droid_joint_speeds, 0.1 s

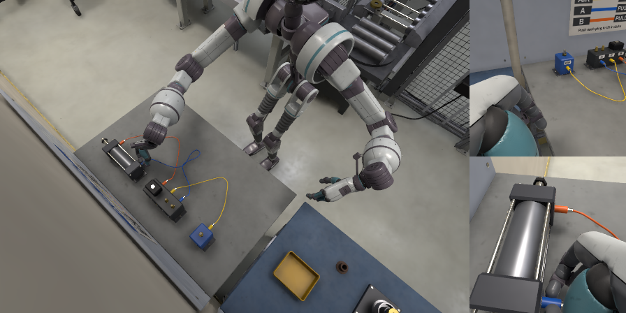R joints 72 13 -54 71 24 -94 140, 887 -31 890, 38 39 -84, 4 -92 -40, 1, tips 20 43 132, 27 72 136, 9 56 78. L joints -21 37 64 122 90 -82 5, 332 575 1035, 8 -50 -86, -99 -15 0, 50, tips 21 -10 153, 22 -106 154, 8 -55 93. Torso joints 516. Base. Camera 882 644 2110, -29 -33 -90, -81 59 5

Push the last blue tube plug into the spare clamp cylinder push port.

[0.00, 0.00, 0.00, 0.00, 0.00, 0.00, 0.00, 0.94, 0.005, -0.042, 0.005, -0.005, 0.043, -0.006, 0.000, -0.005, 0.021, 0.00, 0.00, 0.00, 0.00, 0.00, 0.00, 0.00, 0.58, 0.000, 0.000, 0.000, 0.000, 0.000, 0.000, 0.000, 0.000, 0.000, 0.000, 0.000, 0.000, 0.00]
